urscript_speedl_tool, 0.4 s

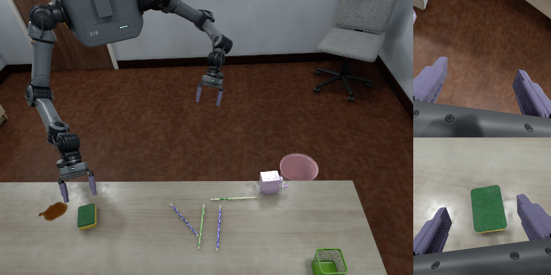R -551 938 677, 20 68 -71, -96 0 -27, 94. L -58 919 1197, -25 79 -56, -94 -34 -6, 94. Base. Camera 1768, -5 70 72, 100 7 0

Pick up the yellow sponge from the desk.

speedl(in_tool([-0.011, 0.001, 0.010, 0.00, 0.00, 0.00]), a=5) # right
rq_move(0) # right
speedl(in_tool([-0.006, -0.004, 0.010, 0.00, 0.00, 0.00]), a=5) # left
rq_move(0) # left
set_base([0.000, 0.000, 0.000])
